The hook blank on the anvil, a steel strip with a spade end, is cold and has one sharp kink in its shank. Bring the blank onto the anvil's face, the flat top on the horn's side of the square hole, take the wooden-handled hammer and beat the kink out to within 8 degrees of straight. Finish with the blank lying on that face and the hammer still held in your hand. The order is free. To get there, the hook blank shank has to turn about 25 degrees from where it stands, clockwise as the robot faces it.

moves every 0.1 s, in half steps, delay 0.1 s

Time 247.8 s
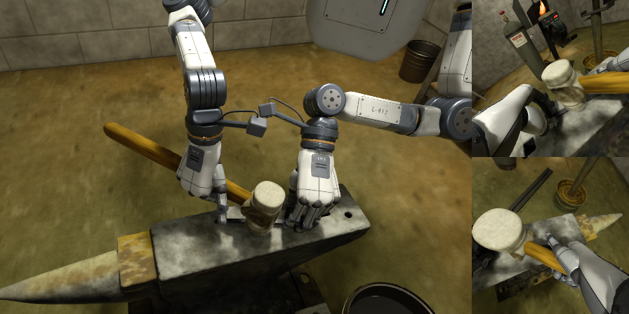C545 R501630353540588526454544423000t565597578i521532576m505529563r488529556l473533562e479573426 L531632340480597486493513599004t516463624i523444624m506443625r490458557l478459552e608598377

R485424492485502480500
R510614516513498540500 Lt501494498
R506616532520498529500 Lt501495499m500503499l500500501
R490378482478500461500
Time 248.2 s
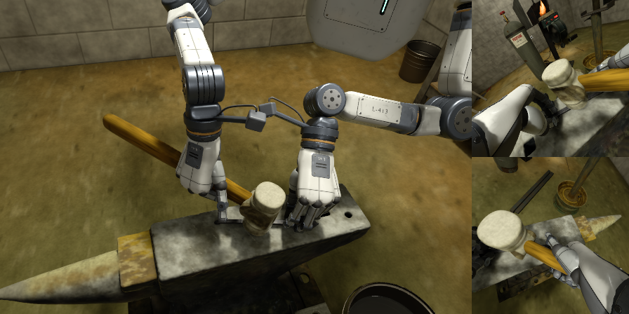C545 R502631353539588526454543423000t565597578i521531575m505529563r488529556l473533562e479573426 L531632340480597486493513599004t516463624i524444625m506443624r490458557l478458551e608598377

R480394490483502470500 Lt501495499r499500501
R506578506508500529500e523518473
R509638533523498537500e528532476 Lt500498499i500501499m500502499r500500502l501501501
R492430494487498475500e478482516 Lt499499500m500502500r500501502l501501502
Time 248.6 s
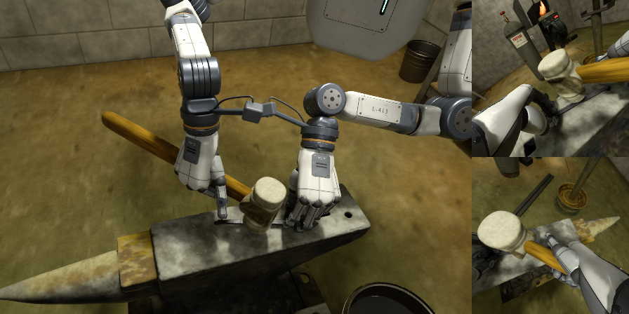C545 R501631352538589526453543423000t565597578i521531575m505529563r488529556l473533562e479573426 L532632340480597486493513599004t516463624i524444625m506443625r490458558l478459552e608598377

R480374490479502463500e465468522 Lt500499499i500499500m500501500r500501503l501501503
R500534500499500517500e512508485 Lt500497499i499500500
R510648530523498543500e535538473 Lt501495499i499501500m500503499r500500501l500500501
R496486508496498489500e491498505 Lt500494499i499503500r500500499l500500499
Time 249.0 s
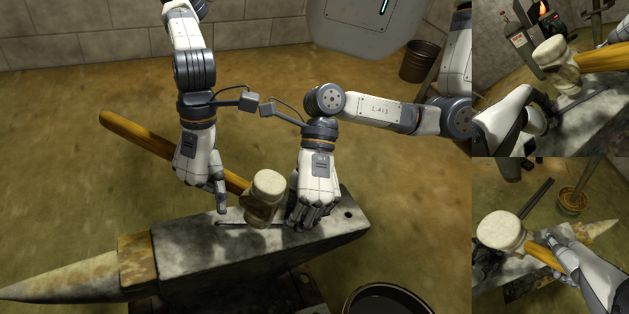C545 R501631352538589527452543423000t565597577i521531575m505529563r488529556l473533562e479573425 L531632340480597486493513599005t516463624i523443625m506443625r490459561l479460555e608598377

R481358487476500455500e461464528 Lt500494498m500504498
R492492496494502502500e499498496 Lt500494498i500503499r500499498l500500498
R511646526520498546500e540540468 Lt500496499i500502499m500503499r500499498
R501536516506498504500e503510497 Lt500498499i500501499m500502499r500500499
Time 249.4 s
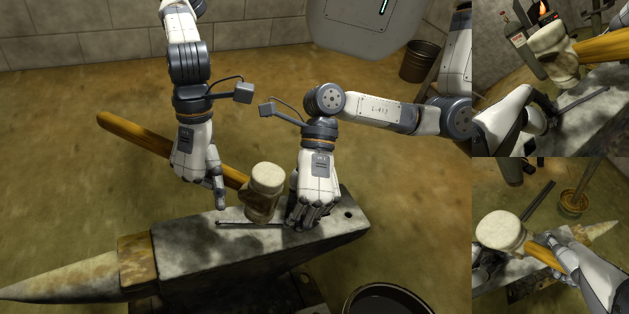C545 R501632353538589527452544424000t565597577i521531574m505529562r488529556l473533562e479573425 L531632340480597486493513599004t515463624i523444625m506443625r490458559l478460553e608598377

R483346482474500454500e460460526 Lt500498500m500501500r500501501l501500501
R489454493490504491500e488488502 Lr500501502
R508636523518498547500e538538468 Lt501496499i500502500m500503499l501500502
R475600544518498530500e509522501 Li500501500m500503499l500500501
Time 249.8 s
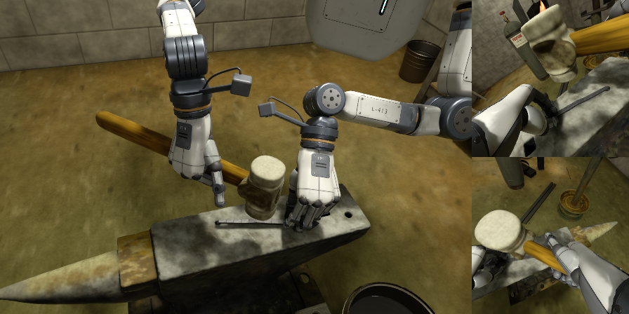C545 R500631353538589527451544425000t564597577i521531575m505529563r488530557l473533562e479573425 L532632340480597486493513599005t515463624i523444625m506443625r490459560l479460554e608598377

R428384518483498476500e449458549 Lt501497499m500502499
R425358515483502468500e448448545 Lt501498500m500501500
R473406494482498479500 Lr500500501l501500501
R497482505
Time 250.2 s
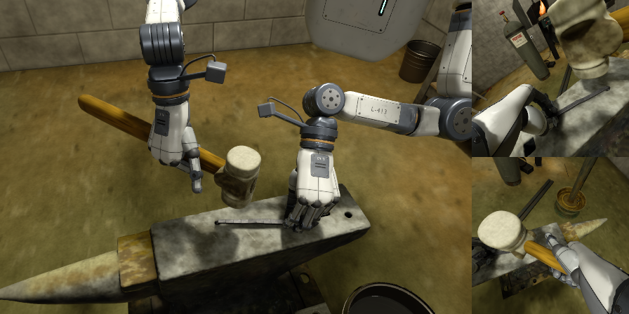C545 R491612355549585521458543420000t564597578i521533577m505530564r489529557l473533562e472566433 L532632340480597486493513599005t516463624i524443625m506442626r490459561l478460555e608598377

Lt500499499i500499500r500500502
R499488496 Lm500501499l500501501
R523478482487502479500 Lr500501502l500501502
R551474464477502463500 Li500501500
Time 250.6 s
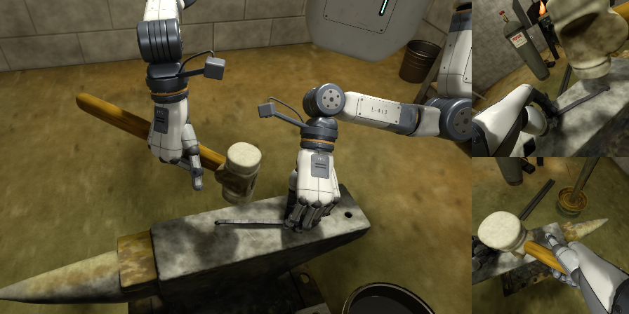C545 R492612354552583520459544420000t564597578i521533577m505530564r489529557l473533562e472567433 L531632340481597486493513599006t516464624i524442625m506442625r490459562l479461556e608598377

R549570481495500497500 Lt501494499i499503499m500503499
R530702519524500551500 Lt501490498i499505499m499505498r500499498l500499498
R510636528518500536500 Lt501490497i499505498m499506498r500500497l501499498
R494398489478498467500e472476522 Lt500490497l501499498
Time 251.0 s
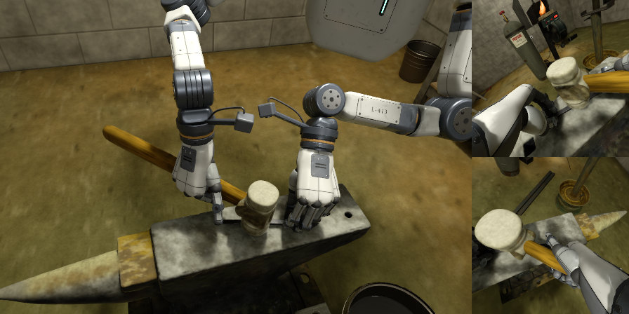C545 R500633353543587523454543422000t565597577i521530574m505529562r488529556l473533562e479574428 L531632340480597486493513599004t516463624i523444625m506443625r490459562l478460556e608598377

R484376491480500460500e465466522 Lt500494498i500502499m500503499r500500497l501499498
R499528496499500515500e509506484 Lt500496499i500501500l500500498
R509658533525498549500e538540468 Lt500497499m500502499l500500498
R499506511501498497500e498504501 Lt500498499i500500501r500499499
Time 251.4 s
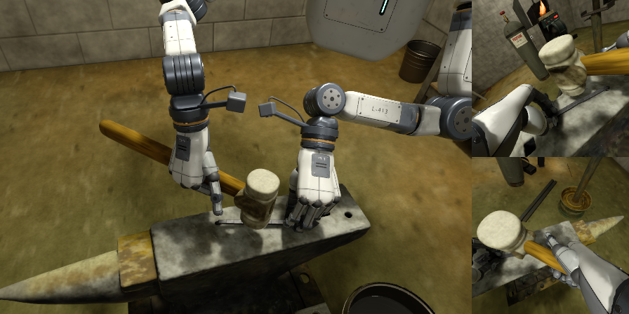C545 R500633352542588523454542422000t566596577i521530574m505529562r488529556l473533562e479574428 L531632340480597486493513599005t515463624i523444625m506443625r490459559l479460554e608598377

R485352488476500453500e462464530 Lt500498499i500499500r500499501l500500501
R492456490490502491500 Lt500499500m500502499r500500502
R510640522520498548500 Lt500498500i500501499l500500502
R505600528517498526500 Lt500495499i500502499m500503499
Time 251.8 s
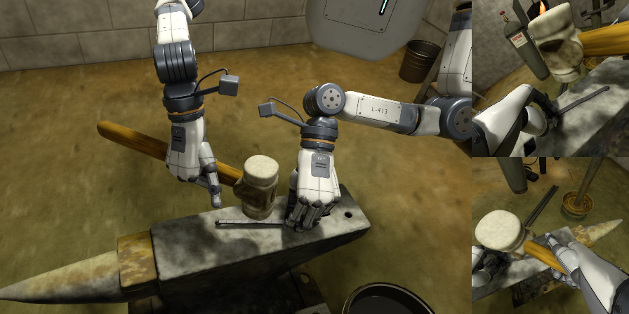C545 R499633353543587524454544423000t565597577i521531574m505529563r488529556l473533562e478574428 L532632340480597486493513599006t515463624i523443625m506442625r490459560l478460555e608598377

R489366485475498458500 Lt501494499i500503500r500500499l501500500
R484396491483500470500 Lr499499498l500500498
R504570507508498529500e520512472
R510652535527498544500e532532470 Lt501497499i499502499m500503499
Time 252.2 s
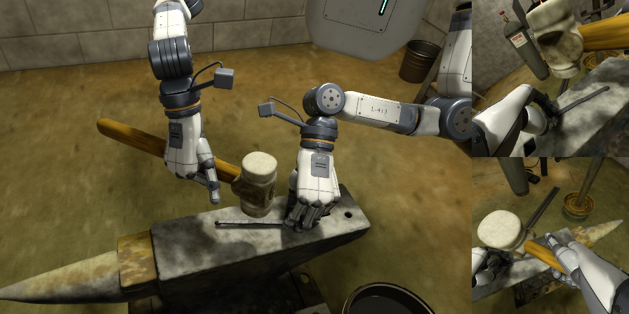C545 R499627352547586521456543421000t565597578i521533577m505530564r489529557l473533562e477572429 L532632340480597486493513599005t516462624i524443626m506442626r490458559l478460554e608598377

R496458499492500484500e486490509 Lt500499499i499501499m500502499r500500501l501500501
R484362491479500456500e463466527
R494490494494502502500e498496494 Lt501499500r500501503l501500502
R510654528523498549500e541540465 Lt501498500l500500502
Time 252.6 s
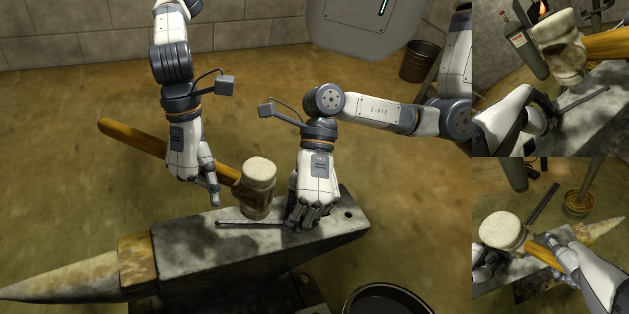C545 R499621350552584517458542419000t565596578i521532576m505530563r488529557l473533562e475570430 L532632340481597486493513599006t516463624i523443625m506442625r490459560l479460555e608598377

R503558520510498511500e509516495 Lt501496499
R489350485473498452500e461464528 Lm500502499r500500499l501500500
R488424489487502479500 Ll501500499
R507612515514498542500
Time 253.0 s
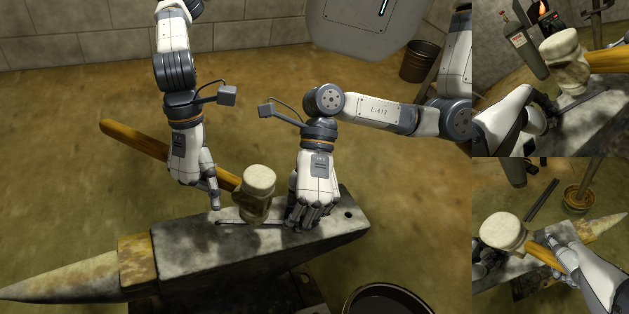C545 R499616349556582514460541418000t565597578i521532576m505530563r488529557l473533562e474569430 L532632340481597486493513599005t516463624i523443625m506442625r490459561l479460555e608598377

R507632533523498537500
R494404489483500468500 Lt499497499
R484376491483500461500 Lt500496499i500502500m500503499
R499530498501500516500e508502480 Lt500495499r500499499l500500499
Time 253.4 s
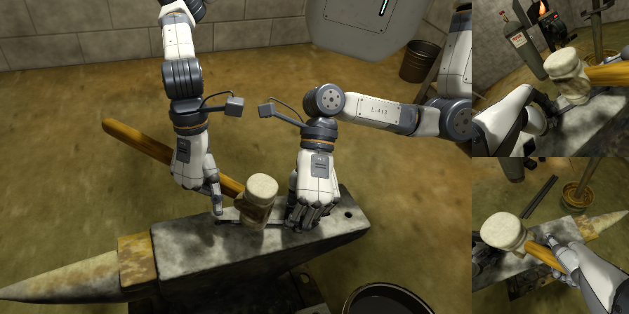C545 R499617350556581515461543418000t564597578i521533577m505530564r489529557l473533562e475570431 L531632340481597486493513599005t516463624i523443625m506442625r490459561l479460555e608598377

R509658533525498549500e535536467 Lt500494499i500503499r500499498l500499498
R498508511499498498500e497504505 Lt500496499i500502499
R484354491475498451500e462466532 Lt501497499i500501499m500502499
R490456491490502491500e489488499 Lt501498500r500500501l500501501
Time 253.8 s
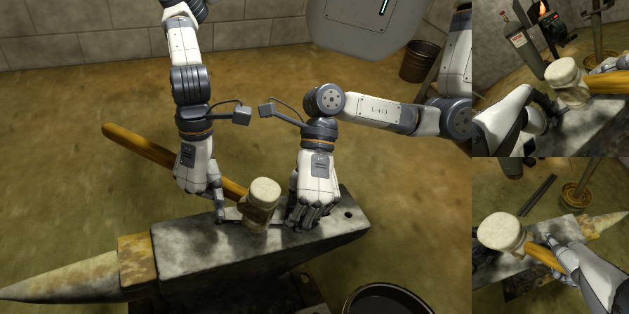C545 R499620352555581518461544419000t564597578i521533577m505530564r488529557l473533562e475570431 L531632340481597486493513599005t515463624i524443625m507442625r490458559l478459553e608598377

R508640523520498548500e538534462 Lt501499500i499500500m500501500l500501502
R477604544524498538500e513518489 Lr500501503
R431382519492498488500e454450532 Ll501500502
R425352515489502479500 Lt501499499i501500500r500501502
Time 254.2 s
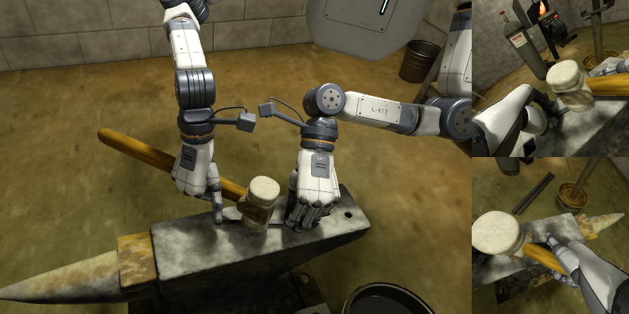C545 R493626356544587525455545423000t564597578i521533578m505530564r488529557l473533562e474569432 L531632340480597486493513599005t515463624i523443625m507442625r490459561l478460555e608598377

R471400495486500484500 Lr500500502l501501502
hold
R496496501 Lt500498500
Lt501494499i499502500m499504499r500500499l500500499
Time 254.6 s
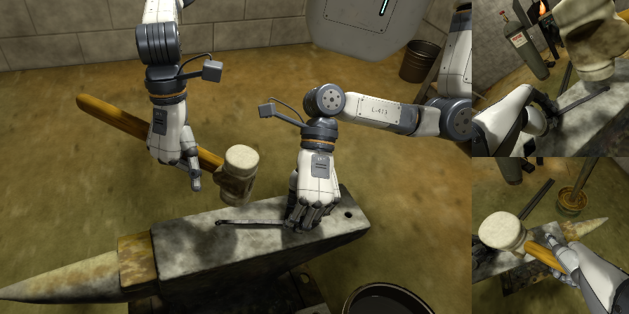C545 R489614356548585522458544421000t564597578i521533577m505530564r489529557l473533562e471565433 L531632340481597486493513599006t516463624i524443625m507442625r490459563l479461557e608598377

Li499503499m499504498r500500497l500499498
Lt501494498
R499490498 Lt501495498r500500497l500499498
Lt501497499i500501500m500502499r500499498
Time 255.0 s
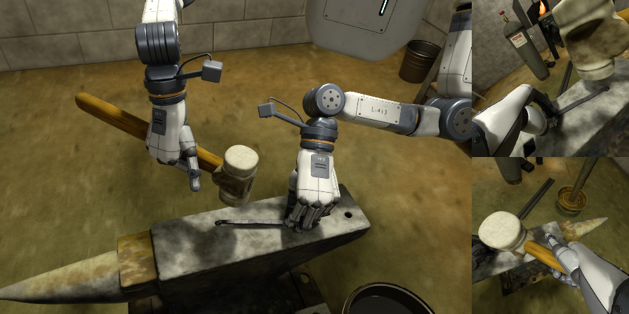C545 R489614356548585522457544421000t564597578i521533577m505530564r489529557l473533562e472565433 L531632340481597486493513599004t516463624i523444625m506442625r490459560l479460555e608598377

Lr500499499
Lt501495499i500502500m500503499
Ll500500499
R511486490488500489500 Lt501496499r500500499
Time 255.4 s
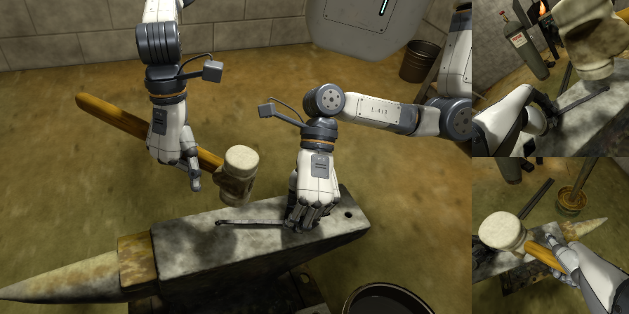C545 R490614356548585522457544421000t564597578i521533577m505530564r489529557l473533562e472565433 L531632340480597486493513599005t516463624i524444625m506442625r490458559l478460554e608598377

R545480472480500471500 Lt501497499
R564522472484500478500 Lt501498499i499501499m500502499r500500501l501500501
R547644503509500527500 Lt501499500l501500502
R520700529525500555500 Lm500501500r500500503
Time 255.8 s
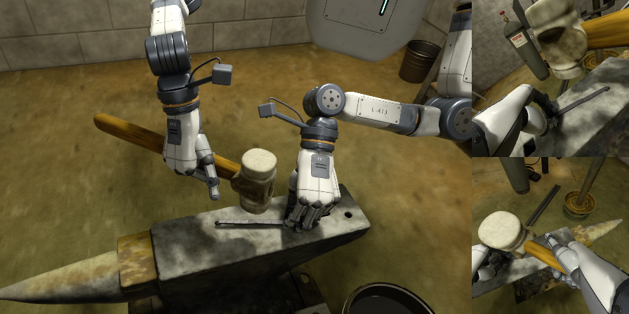C545 R499626352549585520458543420000t565596578i521533577m505530564r489529557l473533562e476571429 L531632340480597486493513599005t516463624i523443625m506442625r490459560l479460554e608598377

R501526510499500504500e503508497 Lt500497499m500502499l500501502
R487362494478498453500e460464532 Lt501494499i500502500m500504499r499500500l500501500
R489448493491502486500e485486505 Lt500495499r500500498l500500499
R512626517517498545500e538534457 Lt501495499
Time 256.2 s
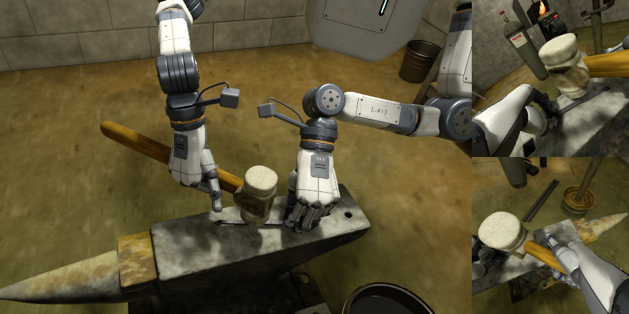C545 R499620350553583514459540418000t565597578i521532576m505530563r488529557l473533562e475570430 L531632340481597486493513599004t516462624i523443625m507442625r490459561l478460555e608598377

R508616531521498531500e525530479 Lt500497499m500503499l500499498
R489390491480498465500e468472524 Lt500498499i500501499l500499499
R482394496485500467500 Lt500498499m500502499r500500501l500500501
R503552503506500523500 Lt501499500i500499500
